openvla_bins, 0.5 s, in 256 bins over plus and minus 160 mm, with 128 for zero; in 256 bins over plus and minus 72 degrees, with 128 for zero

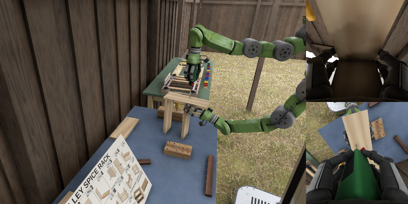R 229 -140 1220, -5 91 42, -64 29 -71, 18, tips 20 -16 145, 18 18 145, -18 18 145, -18 -18 145. L 227 12 1263, -81 -54 22, -47 38 -80, 92, tips 19 55 147, 18 -54 146, -18 -54 146, -18 55 146. Base. Camera 790, 3 -90 -43

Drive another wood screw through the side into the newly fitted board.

128 129 128 128 128 128 6 128 128 128 128 128 128 128 128 128 128 128 128 128 128 128 128 128 128 157 128 128 128 128 128 128 128 128 128 128 128 128 128 128 128
